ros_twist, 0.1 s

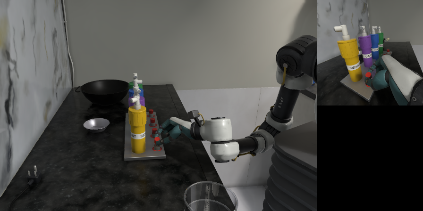R 357 -427 53, 67 -37 -64, -23 -93 29, 5, tips 16 33 124, 16 62 125, 7 45 64, -10 43 57, -21 41 52. Base. Camera 754 270 503, -46 -81 -37, -87 50 0

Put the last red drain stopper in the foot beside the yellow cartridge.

twist: {linear: {x: 0.001, y: 0.010, z: -0.008}, angular: {x: 0.02, y: 0.03, z: 0.00}}
gripper: {position: 0.000}
thumb: {thumb_x: 0.000, thumb_y: 0.000, thumb_z: 0.000}
index: {index_x: 0.002, index_y: -0.010, index_z: -0.005}
middle: {middle_x: 0.000, middle_y: 0.000, middle_z: 0.000}
ring: {ring_x: 0.000, ring_y: 0.000, ring_z: 0.000}
little: {little_x: 0.000, little_y: 0.000, little_z: 0.000}
cmd_vel: {linear: {x: 0.000, y: 0.000}, angular: {z: 0.00}}
